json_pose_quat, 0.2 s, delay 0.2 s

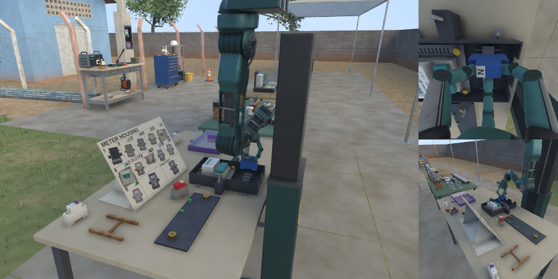R 83 -256 105, 0 0 -100, -88 48 0, 30, tips 0 -32 152, 28 16 152, -5 3 143. Base. Camera -189 959 646, 34 -88 -34, -93 -36 0
{"arm": {"position": [0.083, -0.256, 0.105], "rotation": [0.000, 0.508, -0.861, 0.002], "gripper": 0.030, "thumb": [0.000, -0.032, 0.152], "index": [0.028, 0.016, 0.152], "middle": [-0.005, 0.003, 0.143]}, "base": [0.000, 0.000, 0.000]}

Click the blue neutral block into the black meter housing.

{"arm": {"position": [0.083, -0.255, 0.080], "rotation": [0.002, 0.511, -0.859, 0.006], "gripper": 0.015, "thumb": [0.000, -0.011, 0.144], "index": [0.004, 0.002, 0.141], "middle": [-0.005, 0.002, 0.143]}}
